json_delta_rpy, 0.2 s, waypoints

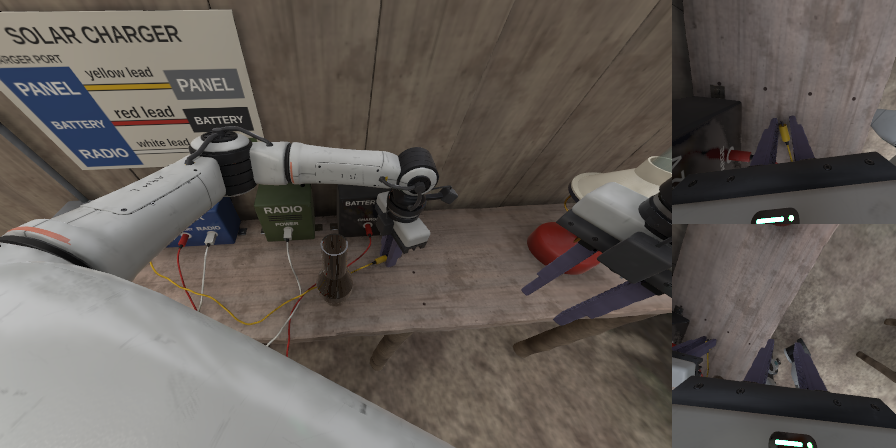R 381 -201 177, 0 0 -100, -63 -78 0, 37. L 471 33 15, 0 0 -100, -74 -68 0, 21. Base. Camera 141 31 495, 60 26 -76, 40 -92 0

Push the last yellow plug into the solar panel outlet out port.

{"left": {"position": {"x": -2.5, "y": 3.3, "z": 1.0}, "grip": 0.19}}
